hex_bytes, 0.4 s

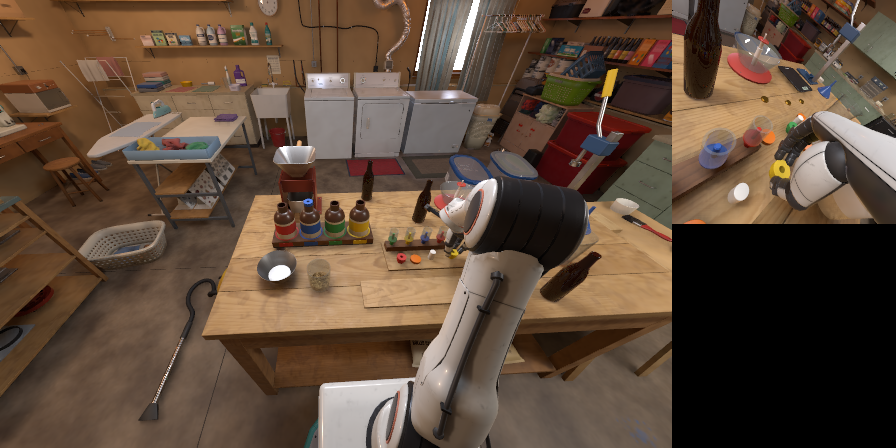R 471 679 604, 0 100 1, 87 -1 50, 28, tips 22 43 176, 34 91 177, 9 94 178, -14 58 85, -30 58 76. Base. Camera 748, 0 66 75, 100 0 0

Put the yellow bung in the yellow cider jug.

9BE6094728127FA54FE808078467DC7F47DF7FF7F27DC7EA7F38097D17F980F7DA800800800
